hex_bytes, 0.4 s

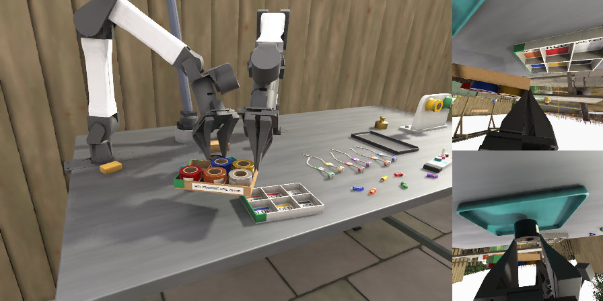R -21 281 678, 32 74 -60, 86 4 51, 44. L 71 245 542, -15 71 -69, 97 -3 -24, 1. Camera 335, 1 37 93, 100 -2 0

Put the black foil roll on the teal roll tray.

86481D88C83581D7D48CF800800800800800800FFF
